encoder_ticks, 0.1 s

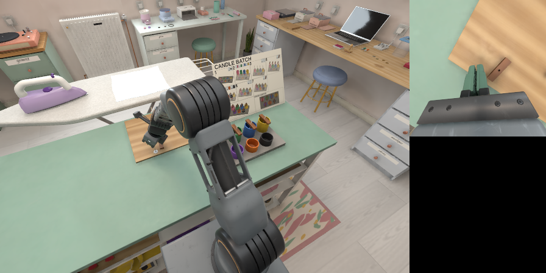R joints -7 34 104 40 25 110, 580 112 73, 34 31 -89, 67 -74 0, 2. Torso joints 461. Base. Head -26 48. Camera 11 132 687, 60 -29 -74, -44 -90 0
1973,2435,3227,2507,2330,3298,2,461,0,0,2048,1752,2594

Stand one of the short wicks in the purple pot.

1973,2425,3228,2495,2337,3311,0,461,0,0,2048,1751,2594
